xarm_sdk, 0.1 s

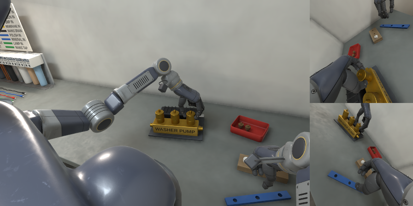R 447 -339 96, 0 0 -100, 84 54 0, 28, tips 15 26 125, 24 68 126, 7 69 126, -10 41 66, -22 39 59. L 639 -38 104, 0 0 -100, -31 95 0, 29, tips 15 -24 124, 24 -68 125, 6 -69 125, -10 -40 63, -21 -40 56. Base. Camera -1 -334 594, 69 51 -51, 54 -84 -11
right.set_servo_cartesian([447.2, -339.3, 95.7, 179.8, -0.1, 122.8])
right.set_gripper_position(245)
right.move_thumb(14.9, 25.5, 124.7)
right.move_index(24.0, 67.8, 125.5)
right.move_middle(6.8, 68.6, 125.7)
right.move_ring(-9.7, 40.5, 66.0)
right.move_little(-21.5, 39.3, 59.1)
left.set_servo_cartesian([638.6, -38.3, 104.4, -179.9, -0.2, -161.8])
left.set_gripper_position(261)
left.move_thumb(15.0, -24.4, 123.9)
left.move_index(23.8, -68.3, 124.8)
left.move_middle(6.2, -69.4, 125.1)
left.move_ring(-9.6, -40.0, 62.8)
left.move_little(-21.2, -39.5, 56.5)
base.move(0.0, 0.0, 0.0)

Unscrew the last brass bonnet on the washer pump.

right.set_servo_cartesian([447.1, -339.2, 95.7, 179.8, -0.1, 122.8])
right.move_thumb(14.8, 25.7, 124.7)
right.move_index(24.0, 67.9, 125.5)
right.move_middle(6.7, 68.6, 125.7)
right.move_ring(-9.8, 40.6, 65.8)
right.move_little(-21.4, 39.3, 59.2)
left.set_servo_cartesian([638.2, -38.3, 103.7, -180.1, 0.0, -139.0])
left.set_gripper_position(135)
left.move_thumb(16.5, -38.7, 120.4)
left.move_index(22.7, -62.3, 123.8)
left.move_middle(6.1, -61.3, 122.6)
left.move_ring(-9.8, -40.1, 60.6)
left.move_little(-20.2, -40.1, 55.3)
base.move(0.1, -0.1, 0.0)
